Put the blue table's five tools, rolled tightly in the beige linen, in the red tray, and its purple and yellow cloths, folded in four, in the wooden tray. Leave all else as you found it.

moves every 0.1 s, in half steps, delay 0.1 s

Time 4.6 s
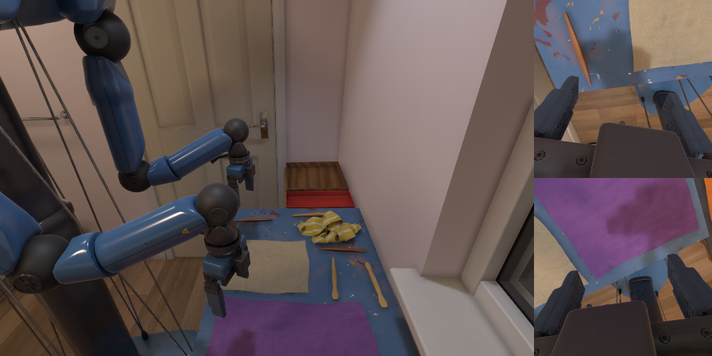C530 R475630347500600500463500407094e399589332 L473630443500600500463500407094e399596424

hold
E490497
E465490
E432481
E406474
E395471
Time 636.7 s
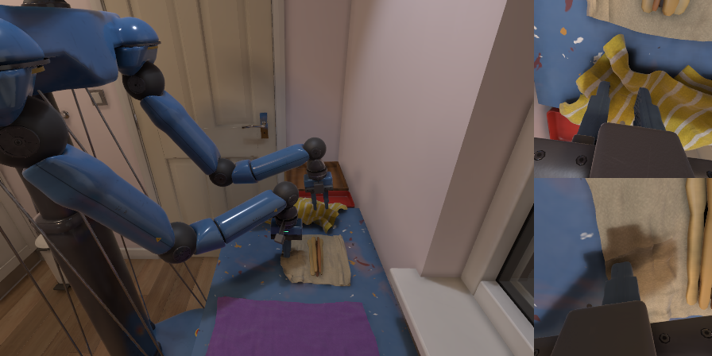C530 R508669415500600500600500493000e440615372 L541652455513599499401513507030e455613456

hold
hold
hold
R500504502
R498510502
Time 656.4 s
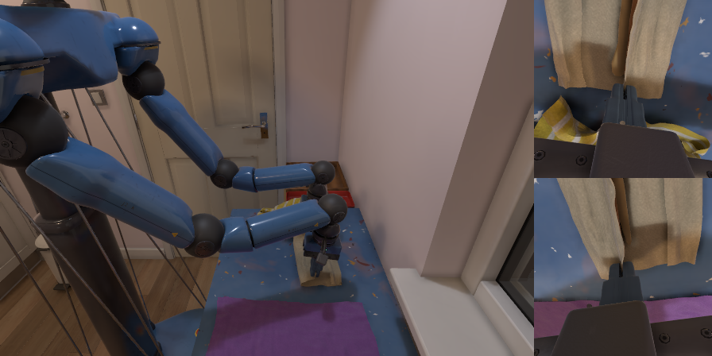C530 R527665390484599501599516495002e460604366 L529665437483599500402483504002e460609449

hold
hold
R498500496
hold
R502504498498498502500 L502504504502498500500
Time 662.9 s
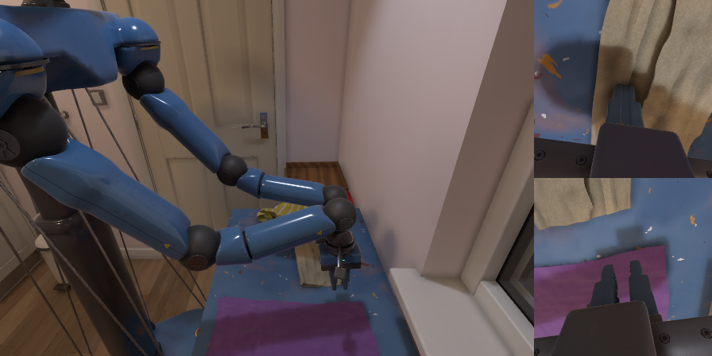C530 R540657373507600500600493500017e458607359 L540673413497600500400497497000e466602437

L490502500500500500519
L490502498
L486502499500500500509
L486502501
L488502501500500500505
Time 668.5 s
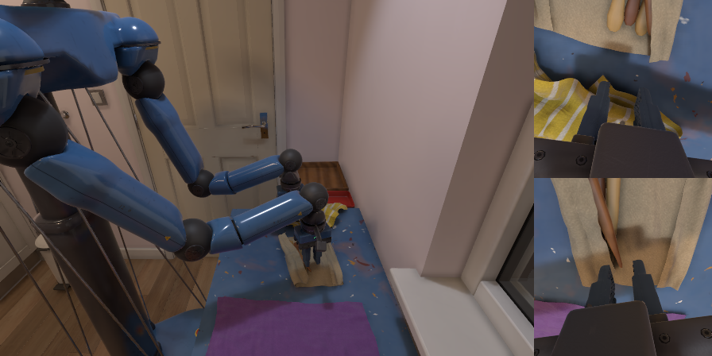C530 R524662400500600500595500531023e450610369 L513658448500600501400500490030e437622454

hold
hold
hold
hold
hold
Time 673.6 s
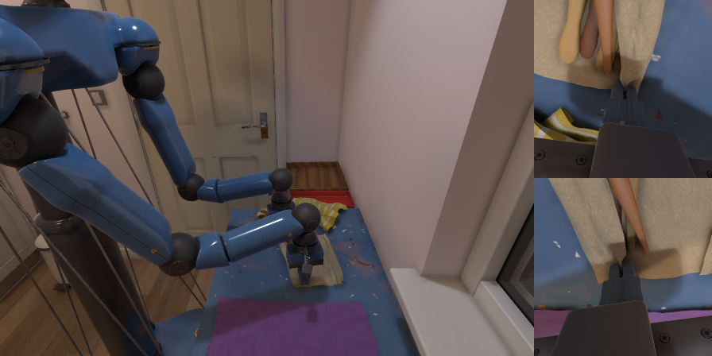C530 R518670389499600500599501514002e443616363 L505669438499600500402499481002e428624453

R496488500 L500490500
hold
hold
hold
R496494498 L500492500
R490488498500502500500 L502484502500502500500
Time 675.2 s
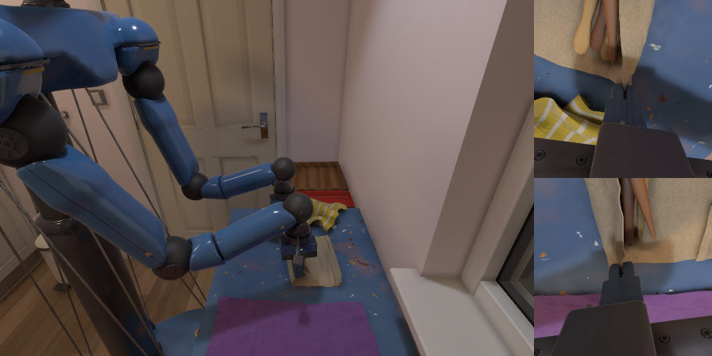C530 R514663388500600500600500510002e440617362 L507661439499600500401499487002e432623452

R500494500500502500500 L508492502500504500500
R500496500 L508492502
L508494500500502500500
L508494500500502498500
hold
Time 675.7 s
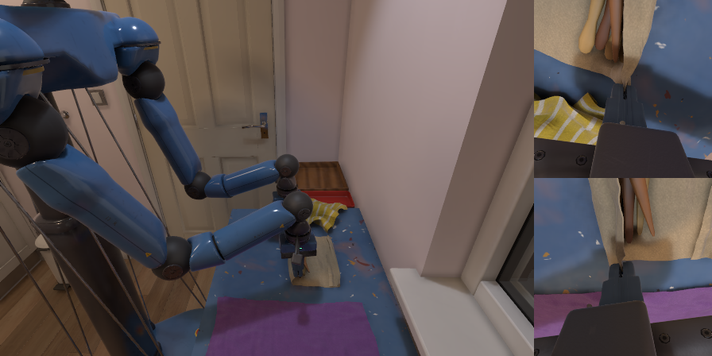C530 R514662388500600500600500508002e440617362 L510659439499600500401499489002e435622452

hold
hold
R498494500500502500500 L502496500502502498500
R498490500500504498500 L506494500502504496500
R498490498500504498500 L508494502500506496500
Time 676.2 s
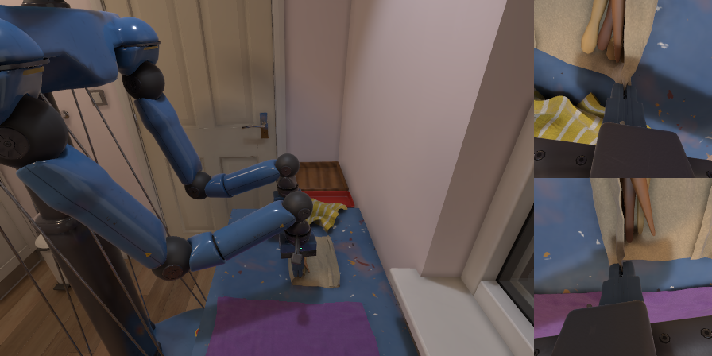C530 R514661388500600500600500507002e440618362 L511658439501600501400501491002e435622452

R498492498500504498500 L508494502500506496500
R498492500500504498500 L508494500500504496500
R500494500500504498500 L508496500500504496500
R500494500 L506498500
R500496500500502496500 L506500500500502498500
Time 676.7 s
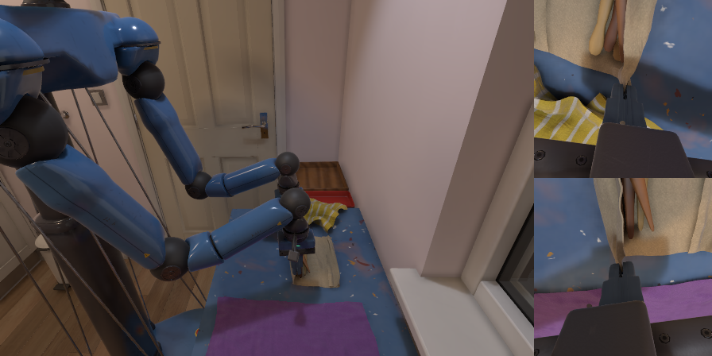C530 R514659388502600500600498504002e439618362 L513657439505600500400505495002e435622452

R502498500500504496500 L508500500500504500500
L508500502500504500500
R502498500500502500500 L506500500
R504500500500504500500 L506500500500502500500
R506500500 L508500500500504500500
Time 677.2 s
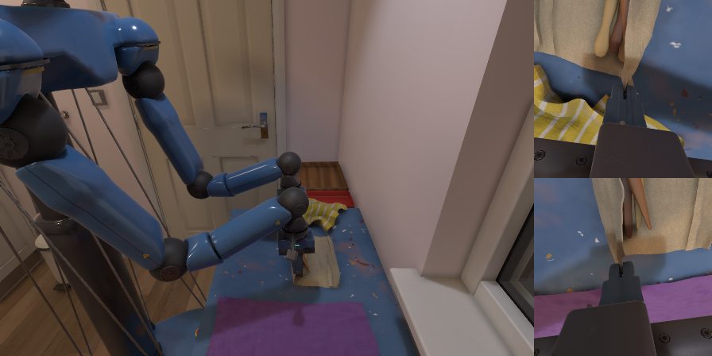C530 R514659388504600500600496501002e439618362 L515657439505600500400505497002e437621452

R506500500500502498500 L508500500
R506498500500502498500 L508500500500502500500
R506498500500504498500 L508500500
R508500500 L504500500500502500500
R508500500502502500500
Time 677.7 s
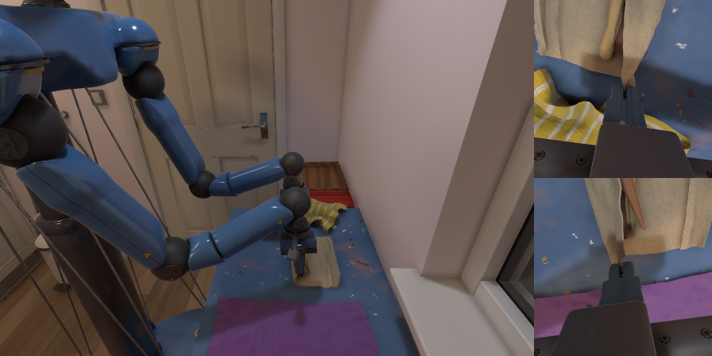C530 R516659388505600499600495498002e440618362 L517657439505600500400505500002e439621451

hold
L500498500
hold
hold
R504504500498502502500 L504504500500502502500
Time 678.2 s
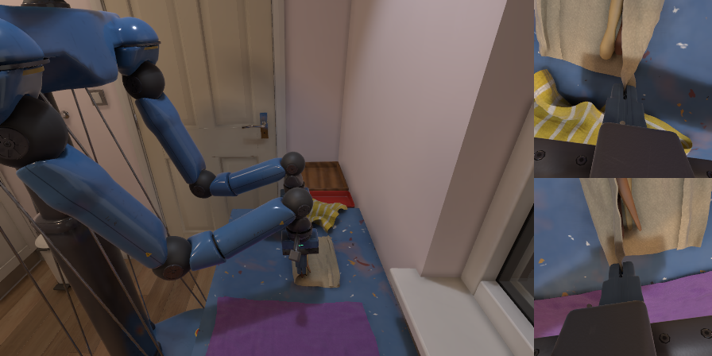C530 R517659388505600500600495498002e440617362 L517657439505600500400505500002e439621451

R510510498498502506500 L508508500500502504500
R512512499500502508500 L510508500500502506500
R510510500502502508500 L510508500500502506500
R508510500500500506500 L510508500500502504500
R506510500500500506500 L508508500500502504500
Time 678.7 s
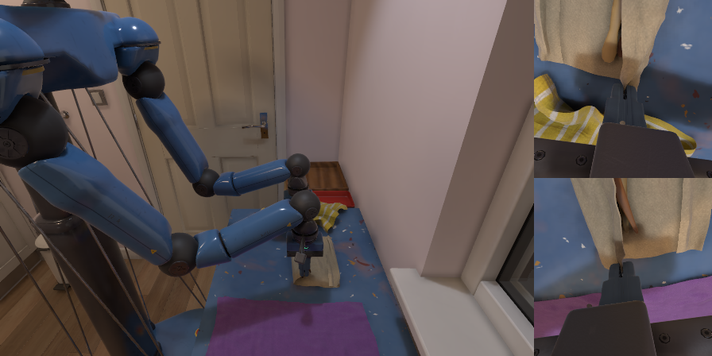C530 R520662388499600500600501496002e445615363 L520660439500600500400500502002e443619451

R504508500500502506500 L506508500500502506500
R506508500500502506500 L506508500500504506500
R506510500500502506500 L508508500500502504500
R504508500500502506500 L508508500500500504500
R504506500500500504500 L506510500500502506500
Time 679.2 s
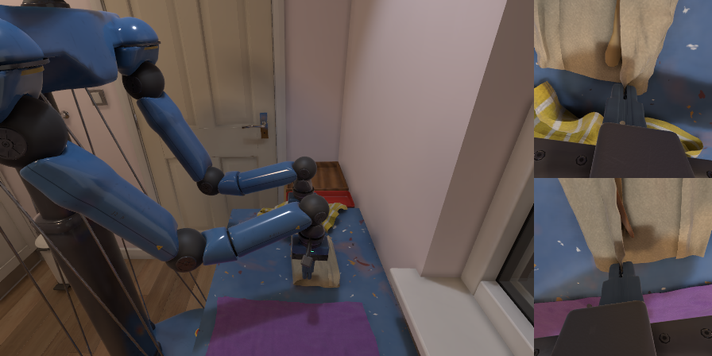C530 R521664388493600500600507495002e449612364 L522662439495600500400495504002e447617450

R504508500500500504500 L506508500500502506500
R504508500500502506500 L506508500500500506500
R504508500500502506500 L506510500500500506500
R504508500500500506500 L506510500500502504500
R502508500500500504500 L506508500500502504500
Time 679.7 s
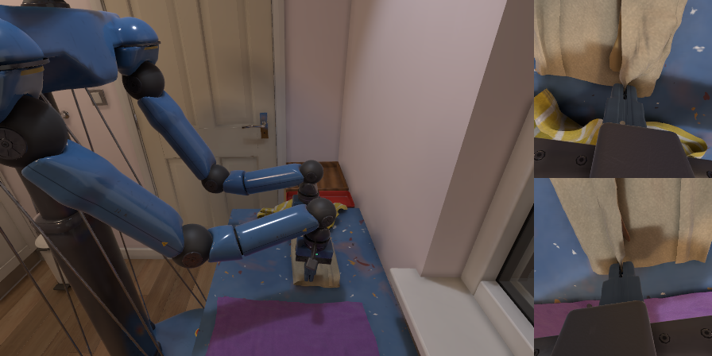C530 R522667388488599501599512494002e453610364 L524665439489599501401489505002e451615450

R502506500500500504500 L504508500500500506500
R502506500 L504508500500500506500
R502508500500500502500 L506508500
R502508500500500504500 L504508500500500502500
R504506500 L504508500500500502500
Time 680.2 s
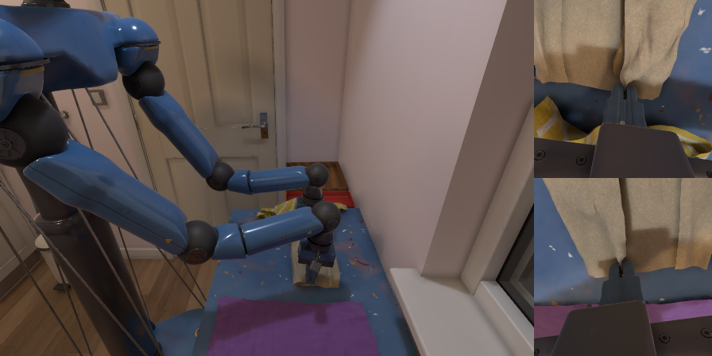C530 R523669388484599501599516494002e456608365 L525667439485599501401485505002e455613450

R504506500500500502500 L504508502500500504500
L504508502
L504508500500500502500
hold
hold
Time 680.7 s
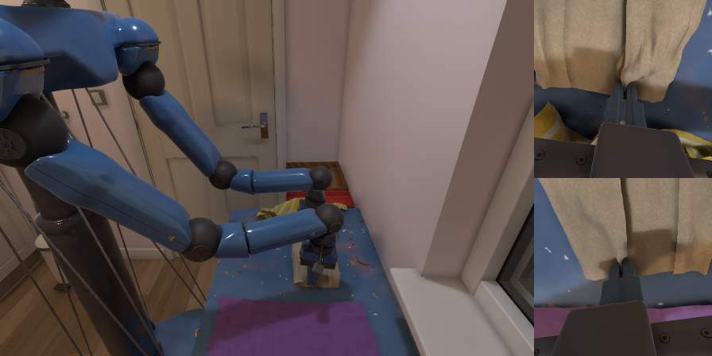C530 R524670388483599501598517494002e457607365 L526670439482598501402482505002e457611449

hold
R500500500500500500510 L500500500500500500510
R500500500500500500505 L500500500500500500505
R500500500500500500507 L500498500500500500508
hold
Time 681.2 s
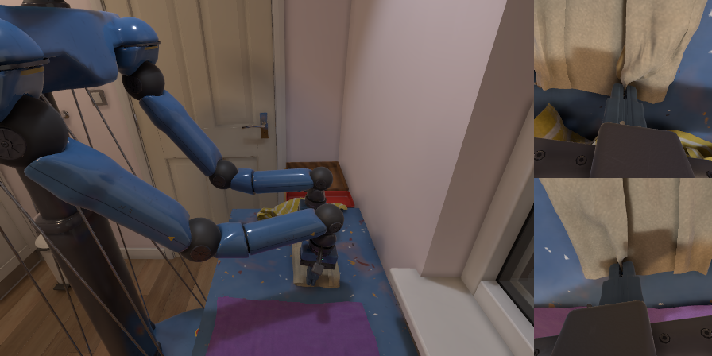C530 R524670388483599501598517495005e457607365 L526670439483598501402483505012e457611449

hold
hold
R500498500 L500500500
R504498500 L504500500
R508498500 L508500500
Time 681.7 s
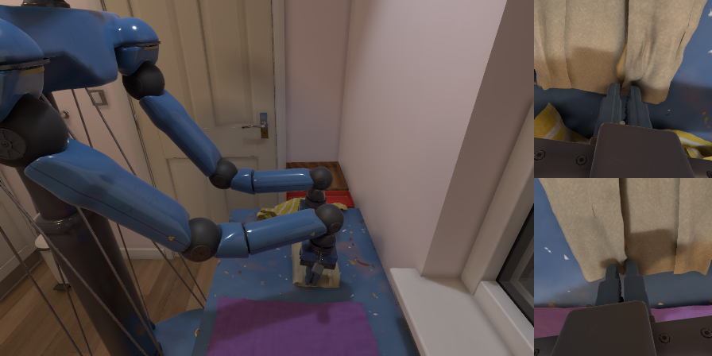C530 R524670388483599501598517495009e457606365 L526670439483598501402483505010e458611449

R512500499 L512500499
R512500499 L512500499
R510500500 L510500500
R506502500 L506500500
R502504500 L502504500
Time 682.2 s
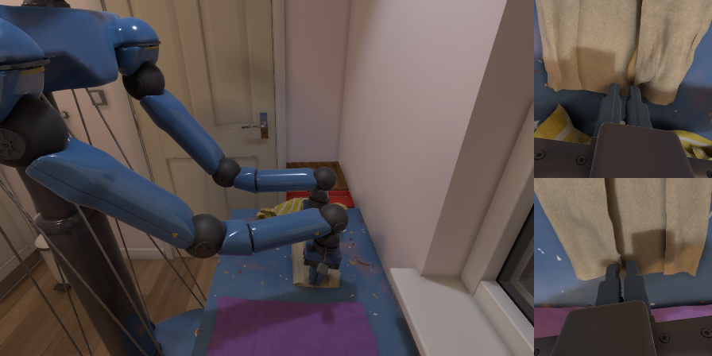C530 R527670388483599501598517495009e460604365 L530670439483598501402482505010e461609449

R500506500 L500508500
R500508500 L498510500
R502500500 L500502500500500500503
R502484500 L502486498500500500503
R504472502500500500503 L504472498500500500503
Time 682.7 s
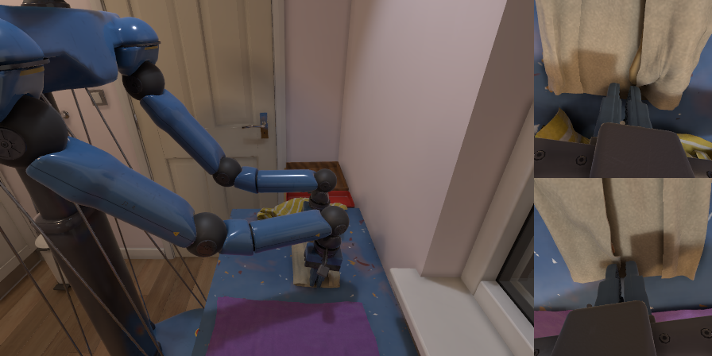C530 R527671388483599501598517495009e461604365 L530671439483598501402483505010e461609449

R504468504500500500503 L504468498500500500496
R504474508504502500503 L506472494498500500500
R503484516508502500503 L503484486492500500500
R503492524510502500497 L503492478488498501500
R503494534512502499500 L503494470488498503497
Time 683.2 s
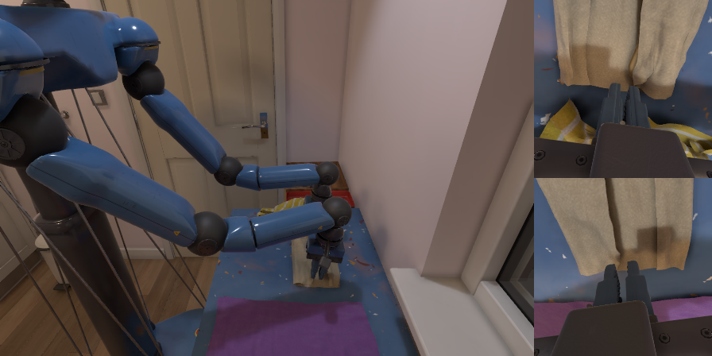C530 R528665391483598506598517494012e461603366 L531665436482598496402483505008e462608449

R504496544512502499500 L500494464488498503500
R502496550512502499497 L498496458488498501500
R502496540510502500500 L499498466492498500500
R501498518 L499500484
R500500504 L500500496
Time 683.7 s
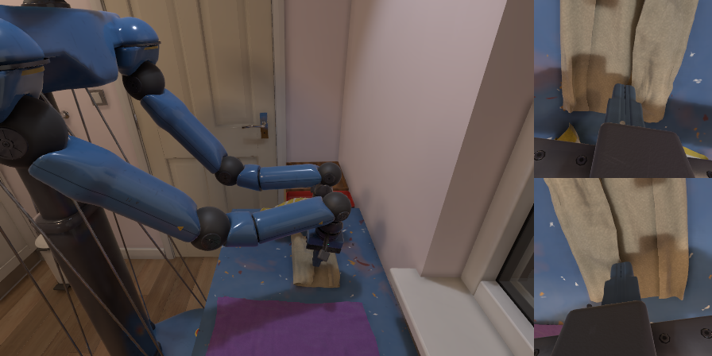C530 R529664401484598515598517494000e463601368 L531664427481597488402482505000e463607447

hold
hold
R496506508 L504496506498500500506
R495512516 L509494514498500500508
R495514516 L509496518
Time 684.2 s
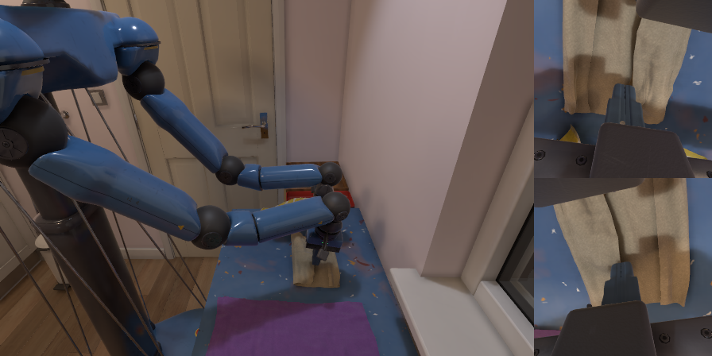C530 R528665403484598515598517494000e463601369 L532663428481597487402482506006e464606448

R497514512 L509496516500500498503
R498514508 L511496514
R500514502 L511498512502500500504
R500516500 L513500511504500496500
R500516498 L515502513507498488503
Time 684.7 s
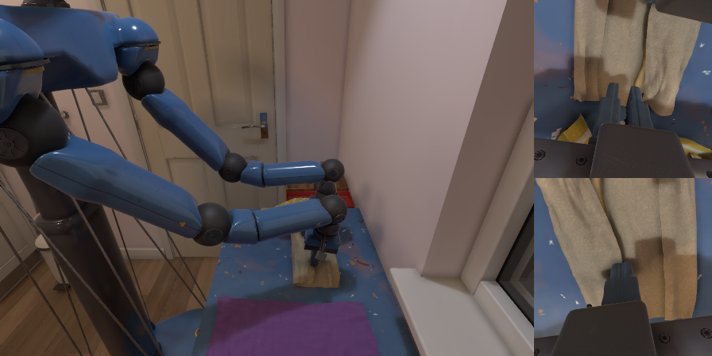C530 R528670405484598515598517494000e463600370 L535663432483598488401484505011e466605449

R500512500 L515504513509498486500
R498510500 L515504511509498486504
R496504500 L515504511507498486500
R494502500 L512508509507498486503
R492500500 L512508507509500486500
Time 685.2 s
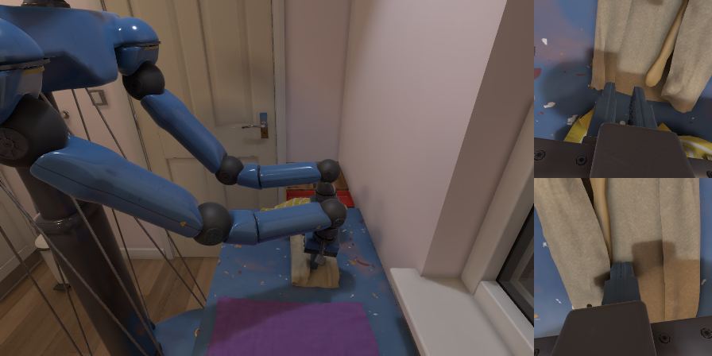C530 R528672405484598515598517494000e463600370 L539665436497600496400497502021e462608449

R494498500 L510506506509500488500
R500498500 L504506504
R506498498 L500508500
R512498497 L500508500
R516494495500500500506 L502510500500500498500
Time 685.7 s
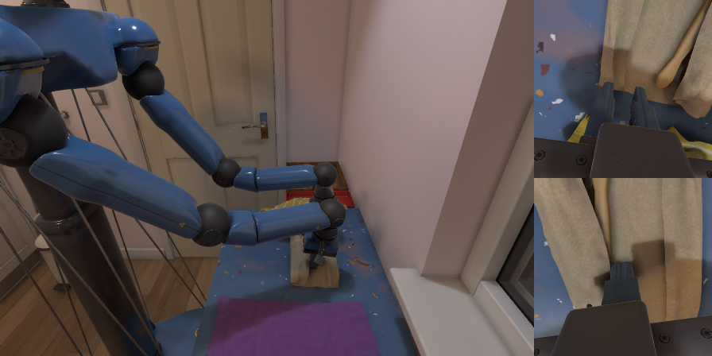C530 R528672404484598515598517494000e464600370 L541667436502600500400502502021e460609448

R516486491 L502510500
R512478489500500500507 L500510498
R509474486 L498506498
R509476480498500498506
R513486471494500492500
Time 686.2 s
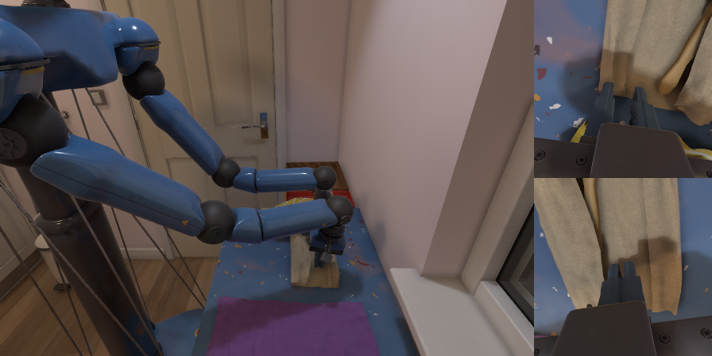C530 R532666400485598514599516494010e465598368 L541669436503600500400503502021e460609448

R517496467489500486506
R518502461487500485500
R516502459487500483506
R515502465487500483500
R513502473487502485500
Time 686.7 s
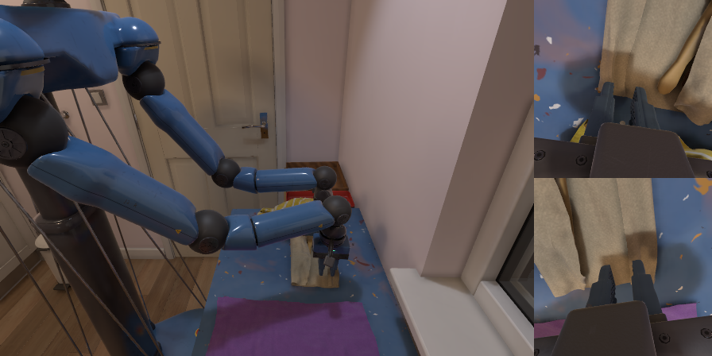C530 R537666390501600502600499493022e460604366 L541669436503600500400503502021e460609448

R509504484492502490500
R504506494
R502510498
R502512498
hold
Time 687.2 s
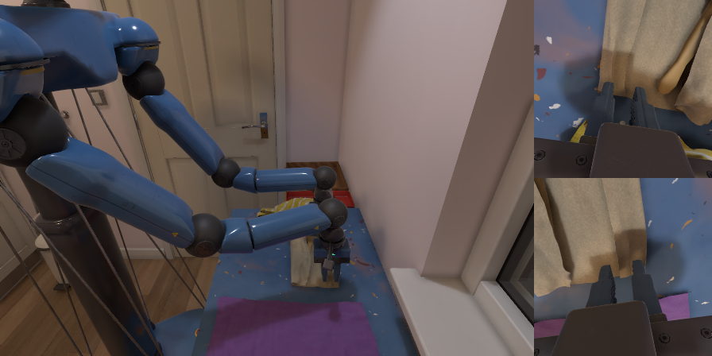C530 R538669388503600500600497492022e460604366 L541669436503600500400503502021e460609448

hold
hold
R500508500 L500506500
R500514500 L502512500
R500514500 L502514498
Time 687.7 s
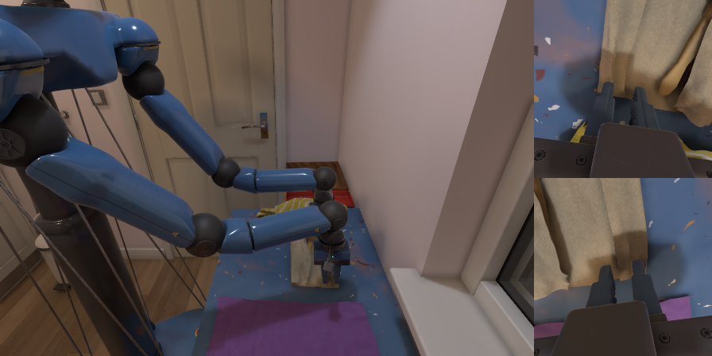C530 R538670388503600500600497492022e460604366 L541670436503600500400503502021e460609448

R500512500 L500512498
R500510500 L500510500
R500506500500500500496 L502506500500500500497
hold
R502500500500500500496 L502500500500500500496
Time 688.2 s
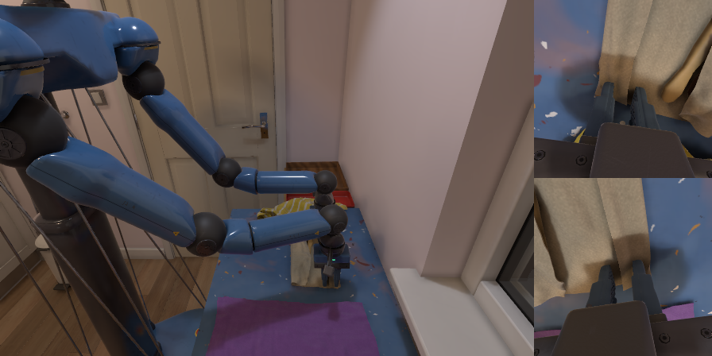C530 R538673388503600500600497492022e460604366 L542673436503600500400503502018e461609448

R504500500 L504500500500500500496
R504500500 L504500500
R504500500500500500496 L504500500500500500496
R504498500 L506500500
R506498500500500500496 L506500500500500500497
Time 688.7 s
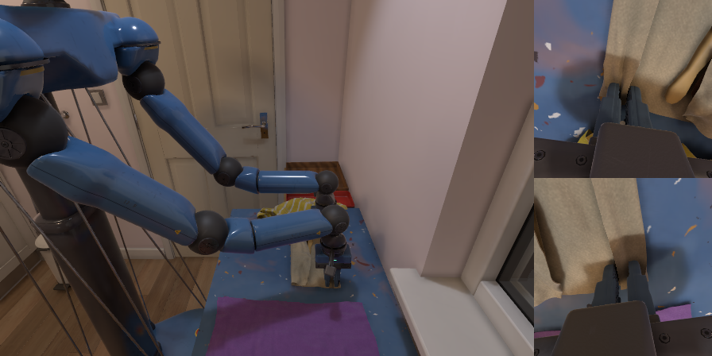C530 R539673388503600500600497492014e462603366 L543673436503600500400503502010e462608448

R506500500
R504500500500500500497 L502500500
hold
hold
L500500500500500500497
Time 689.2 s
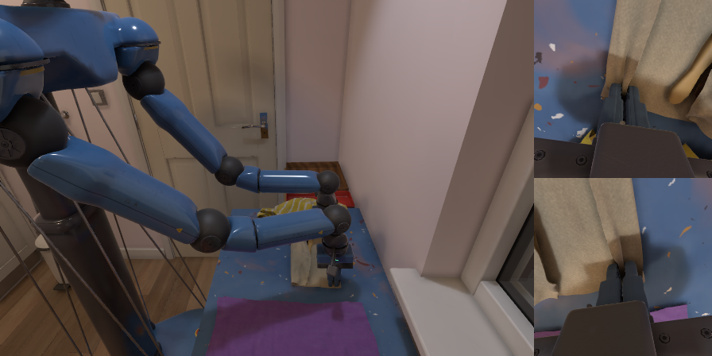C530 R540673388503600500600497492007e463602366 L543673436503600500400503502007e463607448

R500500500500500500497
hold
L500500500
hold
L500500500500500500505
R500500500500500500505
hold
R500498500 L500498500
R500496500500500498500 L502496500
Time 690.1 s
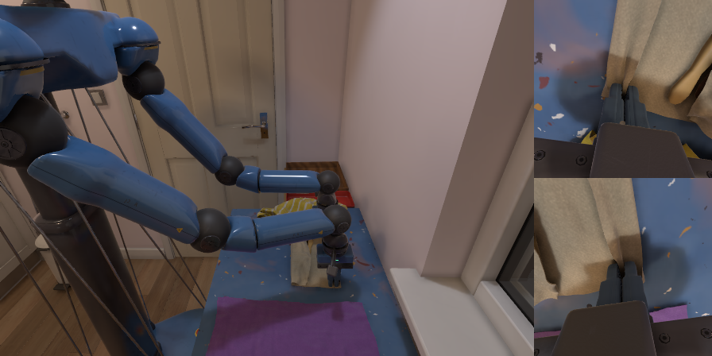C530 R540673388503600500600497492006e463602366 L544673436503600500400503502006e463607448

R500492500 L502494500500500498500
R502486500500500496500 L502486500500500496500
R504482500 L502482500
R504478500500500496500 L502478500500500496500
R504476500 L504476500
